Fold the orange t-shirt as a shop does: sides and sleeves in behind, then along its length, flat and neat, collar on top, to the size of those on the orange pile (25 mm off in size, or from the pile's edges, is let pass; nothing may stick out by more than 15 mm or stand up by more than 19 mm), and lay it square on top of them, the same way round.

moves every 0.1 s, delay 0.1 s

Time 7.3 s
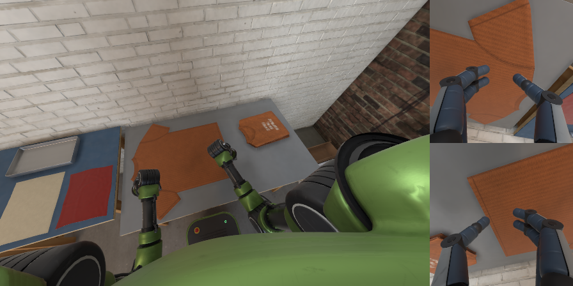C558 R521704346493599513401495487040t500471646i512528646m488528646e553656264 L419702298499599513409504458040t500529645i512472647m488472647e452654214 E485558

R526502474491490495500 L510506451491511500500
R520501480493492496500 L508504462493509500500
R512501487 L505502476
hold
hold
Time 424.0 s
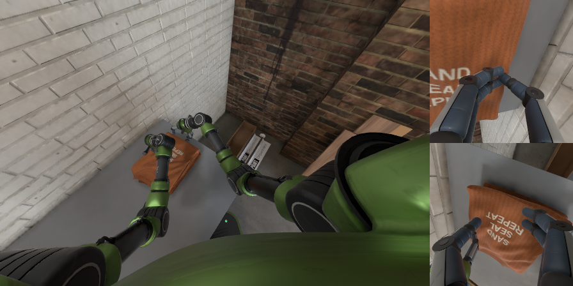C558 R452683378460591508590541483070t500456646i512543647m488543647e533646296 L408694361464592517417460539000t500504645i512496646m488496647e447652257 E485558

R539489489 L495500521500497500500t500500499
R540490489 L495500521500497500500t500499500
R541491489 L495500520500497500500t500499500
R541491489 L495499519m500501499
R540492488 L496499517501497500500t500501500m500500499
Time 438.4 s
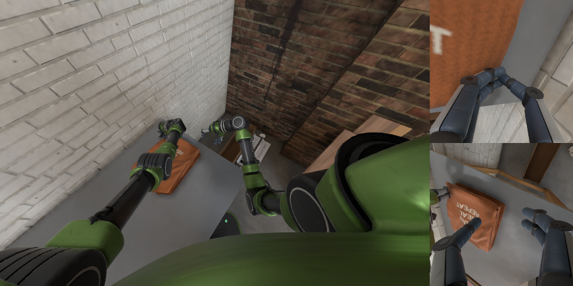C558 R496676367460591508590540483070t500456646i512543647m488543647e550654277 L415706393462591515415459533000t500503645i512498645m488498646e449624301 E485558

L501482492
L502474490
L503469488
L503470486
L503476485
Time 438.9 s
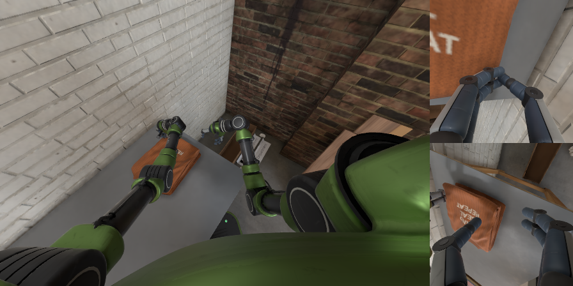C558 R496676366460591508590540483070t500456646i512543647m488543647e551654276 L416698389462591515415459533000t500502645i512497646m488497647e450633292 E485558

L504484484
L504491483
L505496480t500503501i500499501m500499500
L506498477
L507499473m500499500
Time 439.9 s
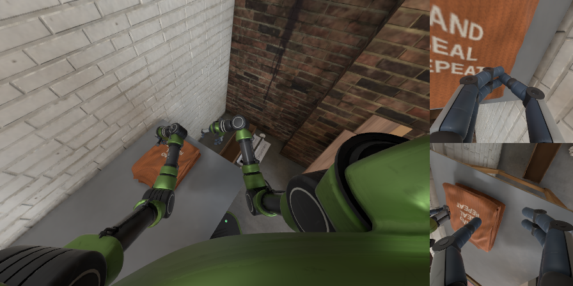C558 R496676366460591508590540483070t500456646i512543647m488543647e551654277 L421693372462591515415459533000t500504645i512496647m488496647e451646273 E485558

L509500467
L508500468
L508500470
L507501472
L506506476
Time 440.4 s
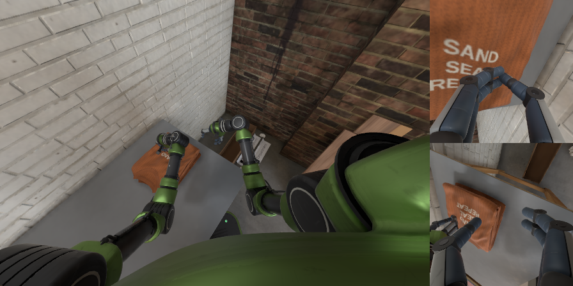C558 R496676366460591508590540483070t500456646i512543647m488543647e551654277 L424693360462591515415459533000t500504645i512496647m488496647e451651261 E485558

L505510480
L504511485t500500499m500501500
L503511489
L502507493
Lt500499500i500501499m500501499
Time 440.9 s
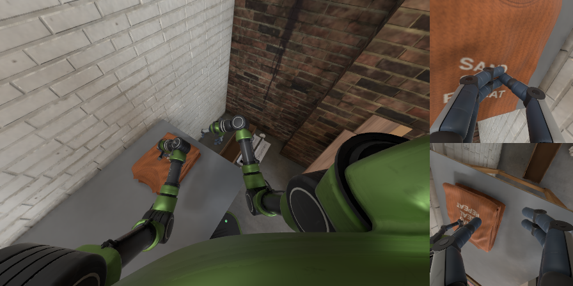C558 R496676366460591508590540483070t500456646i512543647m488543647e551654277 L426696354462591515415459533000t500504644i512496647m488497647e451653254 E485558

hold
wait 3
L500500499
L500503499
L500506499
L500508499
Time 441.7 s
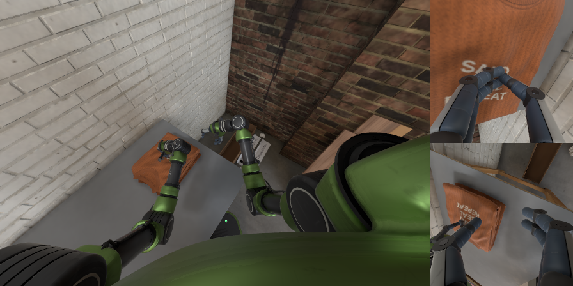C558 R496676366460591508590540483070t500456646i512543647m488543647e551654277 L426697353462591514415459533000t500504645i512496646m488496646e451653253 E485558

L500508499
L500509499t500497499i500502499m500502499
L500509499t500493497i500504498m500504498
L500509499t500491496i500506497m500506497
L500509499t500492497
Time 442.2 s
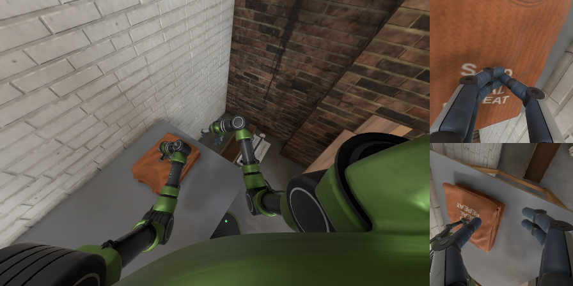C558 R496676366460591508590540483070t500456646i512543647m488543647e551654277 L426701353462591514415459533000t500503644i512497646m488497646e451653253 E485558

L500509499
L500509499i500506498m500506498
L500509499t500493497
L500509499
L499510499
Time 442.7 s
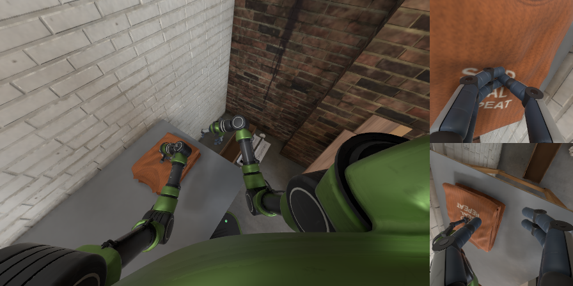C558 R496676366460591508590540483070t500456646i512543647m488543647e551654277 L426704353462591515415459533000t500502644i512498646m488497646e451653254 E485558

hold
L498507499
hold
hold
L498507499
hold
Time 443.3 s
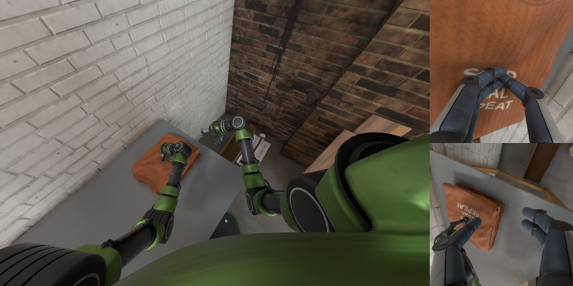C558 R496676367460591508590541483070t500456646i512543647m488543647e550654278 L426705354461591515415459533000t500503645i512499645m488499645e451653255 E485558

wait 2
L498497499
L497492498
L495482496
L493472493
L490465489
L488463486t500493497i500504498m500505498
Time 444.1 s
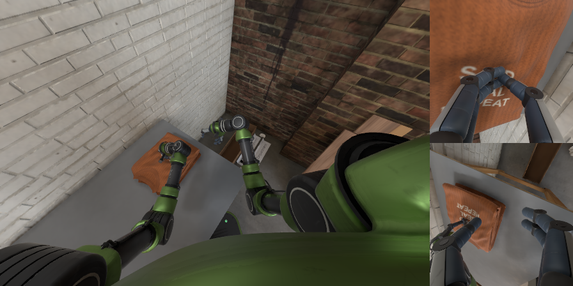C558 R496676367460591508590540483070t500456646i512543647m488543647e551654277 L425701352462591514415459533000t500502645i512497646m488497646e451654252 E485558

L484468482t500510503i500488503m500489503
L479474479t500541506i500461506m500461506
L474479474t500561503i500442503m500442503
L469482469i500443498m500450500
L465484464t500538494i500462494m500465495
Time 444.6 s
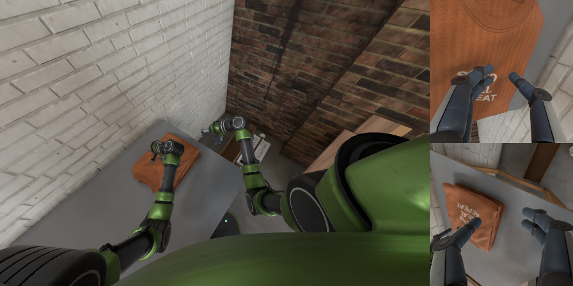C558 R496676367460591508590540483070t500456646i512543647m488543647e551654277 L419689346462591515415459533049t500534651i512468653m488468653e449655246 E485558

L462486461m500480495
L461489459t500510497m500488496
L460491459
L461494460
L462496461500499501500
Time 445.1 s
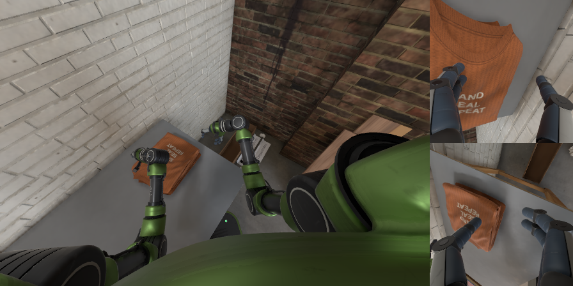C558 R496676367460591508590540483070t500456646i512543647m488543647e551654277 L404684332462591515415459533124t500571645i512430647m488430647e447656233 E485558

L464498462
L464499463500498501500
L465499464500497500500
L465500464
L465500464500497500500
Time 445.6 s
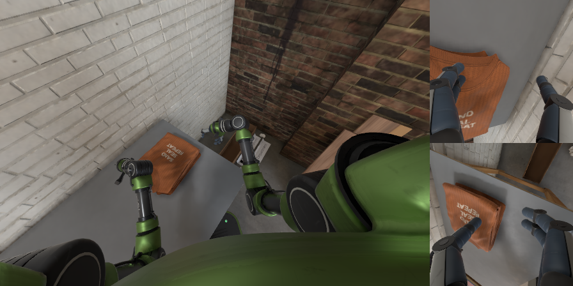C558 R496676367460591508590540483070t500456646i512543647m488543647e551654277 L390683317462591514414459532125t500571645i512430647m488429647e450656222 E485558

L465501463
L465502463500497501500
L465503463
L465504464500497501500
L465505464
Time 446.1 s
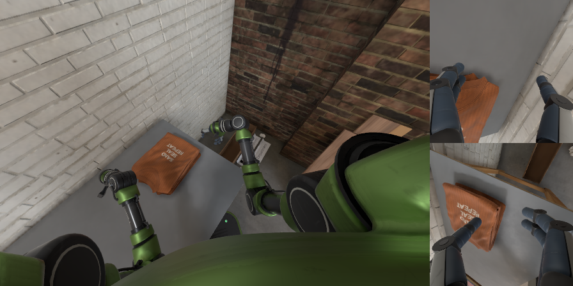C558 R496676367460591508590540483070t500456646i512543647m488543647e551654277 L376684303462592513413460529125t500571645i512430647m488429647e455655218 E485558

L467506466500497500500
L470507469
L476506475
L482505481
L489503487500499501500
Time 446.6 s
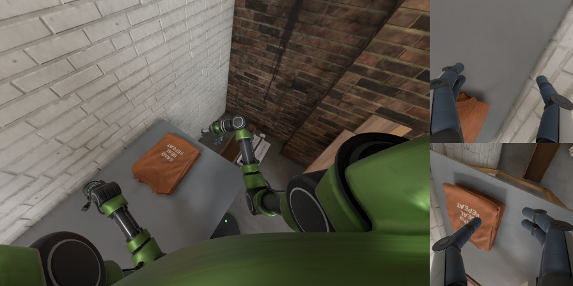C558 R496676367460591508590540483070t500456646i512543647m488543647e551654277 L363686291462592512412460526125t500571645i512430647m488429647e459655218 E485558

hold
hold
hold
hold
hold
hold
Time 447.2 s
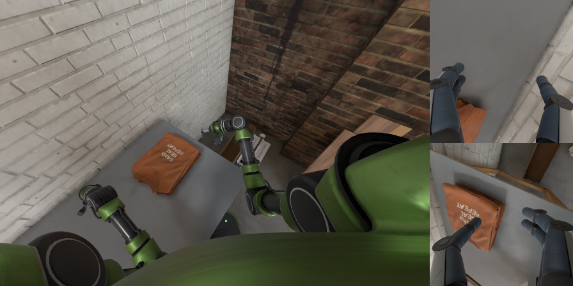C558 R496676367460591508590540483070t500456646i512543647m488543647e551654277 L360687288461591511412459526125t500571645i512430647m488429647e460655219 E485558

hold
L501499500
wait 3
R498499498500498500500t500496500i500504500m500505500 L503499502500499499500
R496499496501496499500t500487500i500513500m500513500 L506499505501498499500
R491499493502493498500t500479500i500521500m500521500 L510499511501496498500
R488500491503490497500t500477499i500521500m500519500 L513498516501494497500
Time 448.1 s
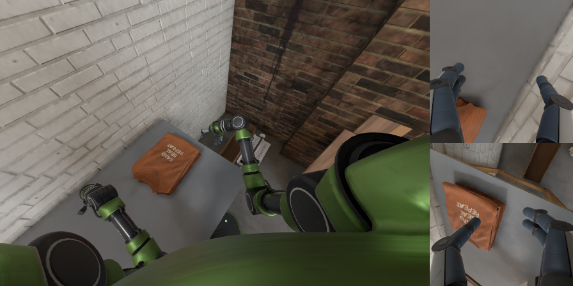C558 R496676366461592508590540484077t500452646i512547647m488547647e551654278 L361687289461592511412460525125t500571645i512430647m488429647e460655219 E485558

R484500489504487497500t500483499i500515500m500515500 L516498520502492495500
R482501488504485496500i500509499m500510499 L518497523502490495500
R480502486504484496500m500506500 L519497525502490494500
R480503486505483495500 L520497526502490494500
R480503486505483495500m500501500 L521498526502490494500
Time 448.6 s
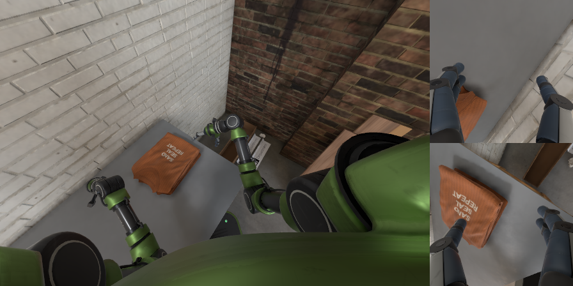C558 R490676363464593506593536501124t500429645i512569647m488569647e549654279 L367687297465593509408464515125t500571645i512430647m488429647e455656221 E485558

R480503486505483495500i500501500 L521498526502489494500
R480504486505483495500 L521499526502489494500
R480505485505482495500 L521498526502489494500
R480505485505482495500 L521499526502490494500
R480505486504482495500 L521499526502490494500
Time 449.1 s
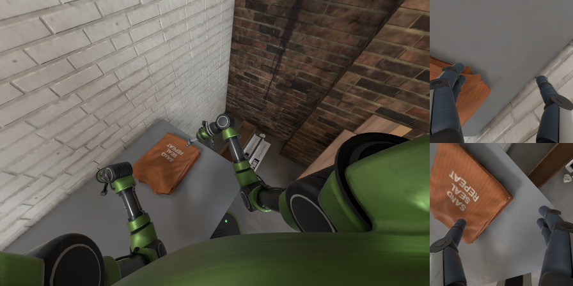C558 R482678357469595505592529525125t500428645i512571646m488570647e546653281 L375686307471596507404471500125t500571645i512430647m488429647e449656229 E485558

R479505486504483495500 L521499526502490494500
R479505486504483496500 L521498526502490494500
R479506485505483496500 L521499526502490494500
R479506485505484496500 L521499526503489494500
R479506485505485496500 L523500527503489494500
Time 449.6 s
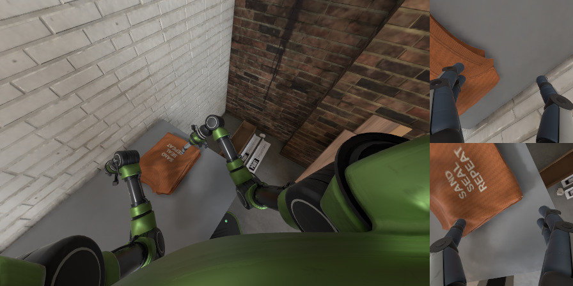C558 R474681352475597504585520548125t500428645i512571646m488570647e541652284 L383686317478597506403479486125t500571645i512430647m488429647e445656238 E485558

R478507484504485496500 L524501528502489494500
R477508484504485496500 L524502529502489494500
R477509483504485496500 L524503530502489494500
R477510484504486496500 L524504529502489494500
R478511484504486496500 L524505529502490494500
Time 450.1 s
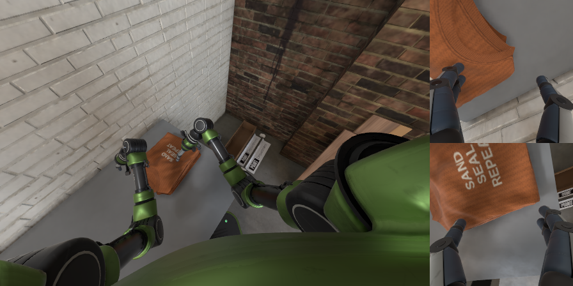C558 R465684346479598505575512566125t500428645i512571646m488570647e537651285 L392687329484599507405487471125t500571645i512430647m488429647e442654249 E485558

R479512484504486496500 L523507527502490494500
R480513485504485496500 L521508525503490494500
R482515487504485496500 L519509522503489494500
R485517489504486496500 L516511519503490494500
R488520491503489497500 L513516515502492495500
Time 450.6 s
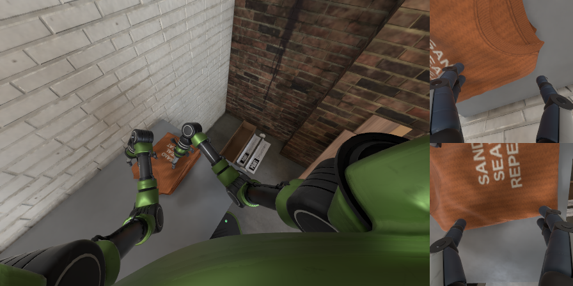C558 R457689340484598507561504579125t500428645i512571646m488570647e532649285 L401690339491599508410495458125t500571645i512430647m488429647e441651259 E485558

R491523493502492498500 L509520512501494497500
R494525495 L507524507
R497525497 L504524504
R499521498 L502520501
R500516498 L502516500
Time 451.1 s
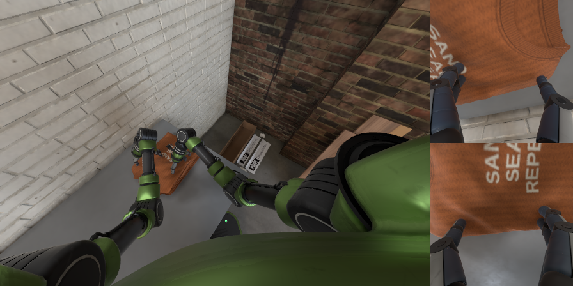C558 R453698338486599508552500585125t500428645i512571646m488570647e529649286 L405698344495599509413500450125t500571645i512430647m488429647e441650263 E485558

R501510498
L501505499
hold
hold
hold
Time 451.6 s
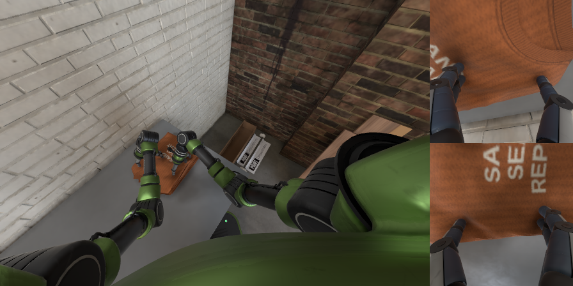C558 R453702338486599508552500585125t500428645i512571646m488571646e529649285 L405703344495599509413500450125t500571645i512430647m488429647e441650263 E485558

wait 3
R501500499 L501500499
Rt500500501 L501501499
R500501499 L501502499
L501503499
L501503499
L501503499
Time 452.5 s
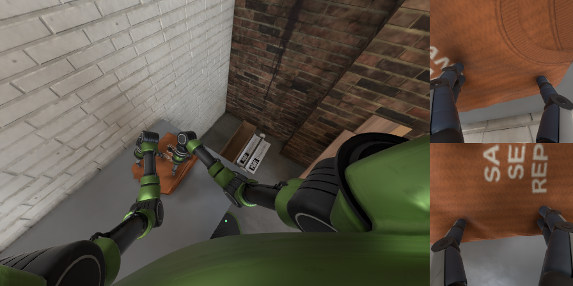C558 R453703338486599508552500585125t500428646i512571646m488571646e529649285 L405703344495599509413500450125t500571645i512430647m488429647e441650263 E485558

L501503499
R501500500
L500501500500500500500
Rt500500499
Rm500499501 L500501500
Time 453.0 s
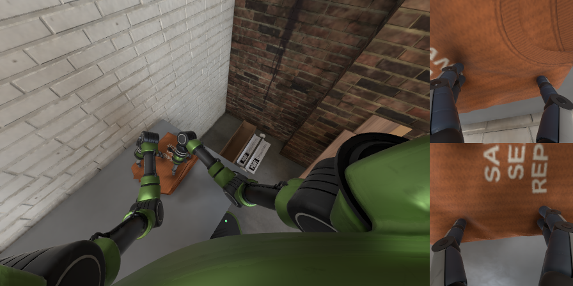C558 R453703338486599508552500585125t500428646i512571646m488571646e529649286 L405704344495599509413500451125t500572645i512429646m488429646e441650263 E485558

R501501499
L501501499
hold
Rm500499500
L501502499
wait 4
R500501500 Li500500501
hold
R500502500t500500501 Lt500500501
hold
hold
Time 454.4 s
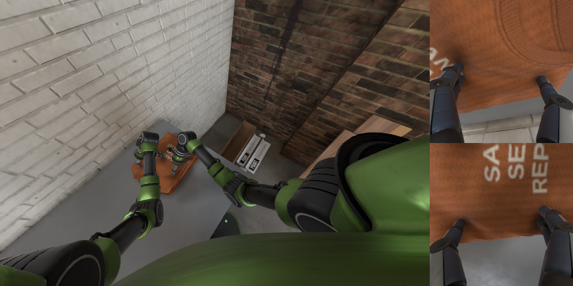C558 R453703338486599508552500585125t500428645i512571646m488571647e529649286 L405704344496599509413501451125t500572645i512429647m488429646e441650263 E485558

hold
Lt500498501i500501500m500503501
R501502499 Lt500494502i500504501m500505502
Lt500491502i500506501m500508502
Li500505502
Rt500500499m500498500
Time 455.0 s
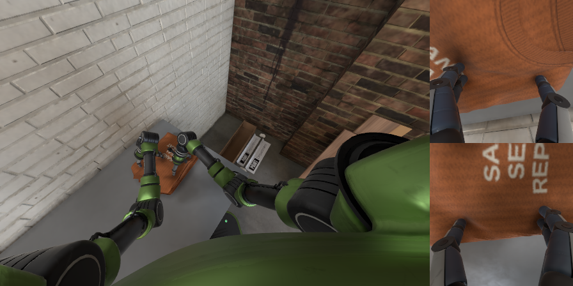C558 R453704338486599508552500585126t500428646i512571646m488571647e529649286 L405704344495599509413501451119t500568647i512431647m488434648e441650264 E485558

Lt500497500i500504501m500502500
R500502499 Lt500499500i500503501m500500499
Lt500501499i500502500m500499499
Rt500501500 L500502499
Rm500498501 Lm500499500
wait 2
R501501499 Lt500501500m500499500
R502501499t500500501 L501501499
Rm500498502 L502502498i500502500
R503502499
L503502497
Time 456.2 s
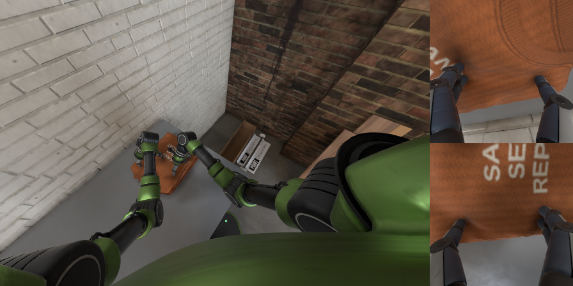C558 R453704338486599508552500585126t500428645i512571646m488571646e529649286 L405704344495599509413501450119t500568646i512430647m488434647e441650263 E485558

R503502498m500498501 L503501497500499500500
R503502498500499500500 L503501497
R504502498 L503502497
Rt500501500m500498500 L503502497
R504502498 L504502496
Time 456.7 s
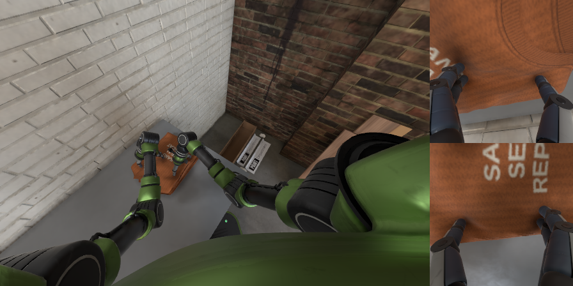C558 R453704338486599509551500586125t500428646i512571646m488570647e530649285 L406704344496599510414501450120t500569646i512431646m488434647e441650263 E485558

R504502498
R504502498 L504501496
L503501497
Rm500499500
R503501499499500500500
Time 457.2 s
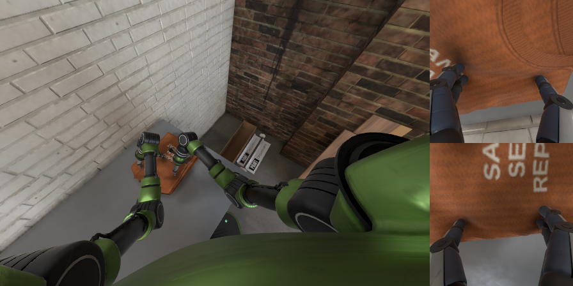C558 R454704337486599509551500586125t500428645i512571646m488570647e530649285 L406704343496599510414501449120t500569646i512431646m488434647e442650262 E485558

hold
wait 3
L502501497
R503502498 L503502497
R504502498
Rm500500501 L504501497
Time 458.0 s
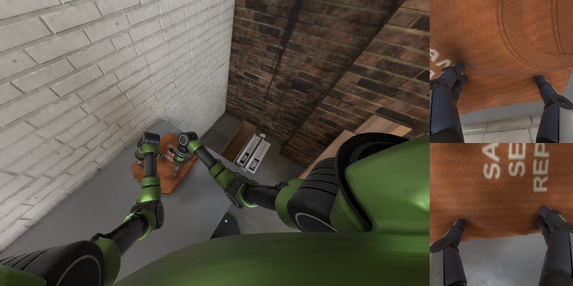C558 R454704337486599508551500586125t500428645i512571646m488570646e530649285 L407704343496599510414501449120t500569646i512431646m488434647e442651262 E485558

R504501498 L504501496499500501500
R504501498
R505502498 L503502496
R505502498500499500500 L503502497
L504502496500499500500
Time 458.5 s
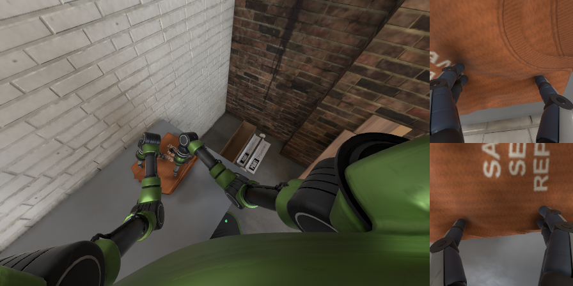C558 R453705337486599508551500586125t500428645i512571646m488571647e528650284 L405705343495599509414501450120t500569646i512431646m488434647e439652262 E485558

R504502498m500499500
L504501496
R504502499
R504501499 L504501497
R505501498
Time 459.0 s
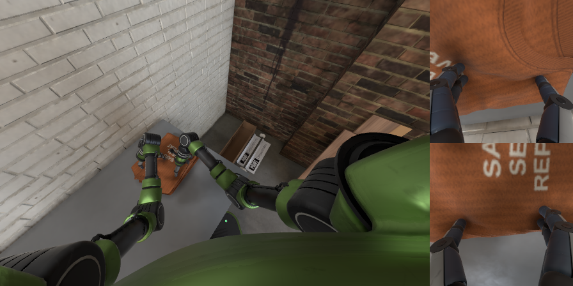C558 R454705337486599509550500586125t500428645i512571646m488571647e529651284 L406705343496599510414501449120t500569646i512431646m488434647e439652261 E485558

hold
hold
R502502499499500500500
hold
Rm500499500
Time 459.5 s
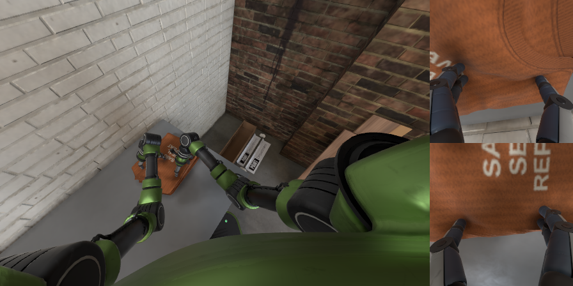C558 R456704336486599508550500587125t500428645i512571646m488571647e532650283 L409704342495599510415501448120t500570646i512431646m488434647e442651260 E485558

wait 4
R502501499
hold
hold
hold
Rm500498501
hold
hold
R502498499 L502498498
R502494499 L502494498
R502489499 L502489498
R502483500 L501483498499501501500
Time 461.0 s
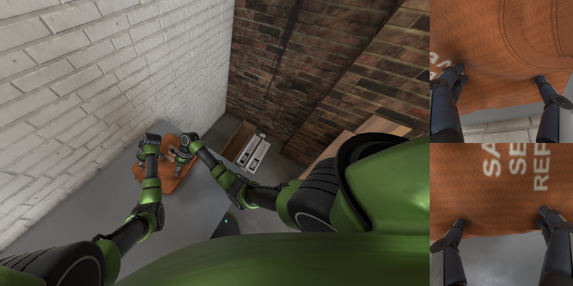C558 R457703336486599508550500587125t500428645i512571646m488570647e532650283 L409704342496599510415501448120t500569646i512431646m488434647e442651260 E485558

R503476501m500499501 L499477498499503501500
R504472502m500501500 L497473498499507501500
R506472503500501500500 L494474498499509501500t500503499i500498500m500496499
R508475505499502501500 L491477497498511501500
R510480506498506502500 L488484496498512501500i500498500
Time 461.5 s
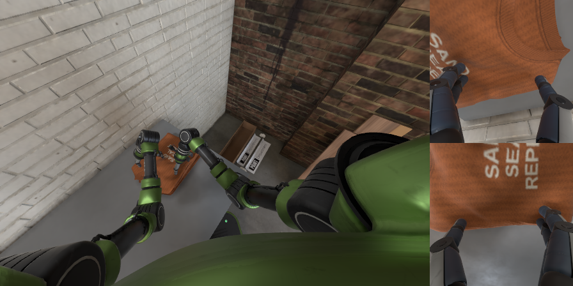C558 R458695337486599508550500587124t500429646i512571646m488570647e532650284 L408696341495599509412500453120t500569646i512432646m488433647e442651260 E485558

R513484507497511503500 L486490494498512501500t500501500
R515489509496514504500 L483494494499513501500m500499500
R517491510496516504500 L481496492499513501500
R519492511495516504500 L479496492499513501500
R521493512495517504500 L477497492498512501500
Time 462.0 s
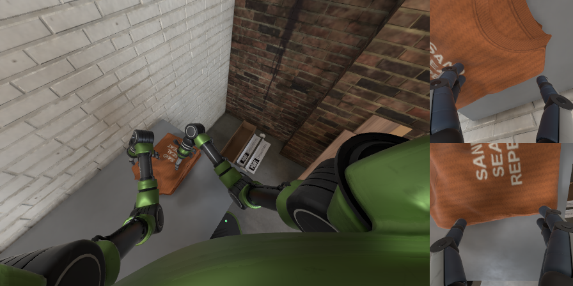C558 R462689340483598506561506579125t500429646i512571646m488570647e535651284 L402692339496600507405498468125t500572645i512429646m488429646e441652258 E485558

R522494514495517505500 L475497491498512502500
R523495514496517505500 L474497491498512502500
R523495514496516505500 L474498490499513502500
R524495514496516505500 L474498490499513501500
R523495514496516505500 L474498490499513501500
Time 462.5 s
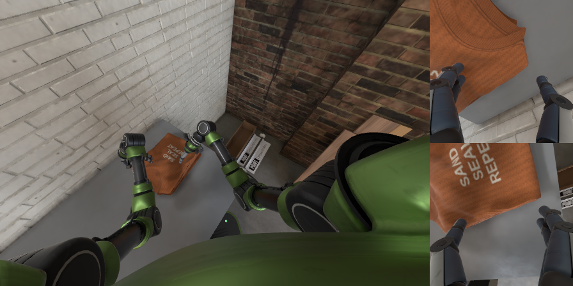C558 R470687345478598504577515563125t500429646i512571646m488570647e540652282 L392691336495600505401496485125t500572645i512429646m488429646e440652255 E485558

R523495514495517504500 L474498491499512501500
R522495513495517504500 L475499491499512501500
R521494513495517504500 L476499492499512501500
R520494512496517505500 L477499492499511501500
R519494511496516505500 L478499492499511502500
